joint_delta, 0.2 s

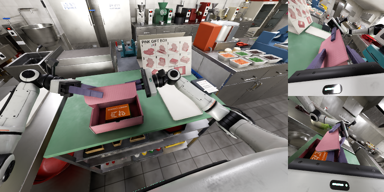R joints 40 34 -37 94 116 -56 -87, 505 1 174, 10 98 -15, 91 -3 41, 11. L joints 51 25 -26 68 112 -98 -37, 504 77 172, -25 -92 -30, -83 4 55, 87. Torso joints 357. Base. Head -15 46. Camera 148 -21 477, 67 -19 -72, -27 -96 0

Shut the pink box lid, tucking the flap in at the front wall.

R497498502499504501499511 L498500497500495501499499 B500500500
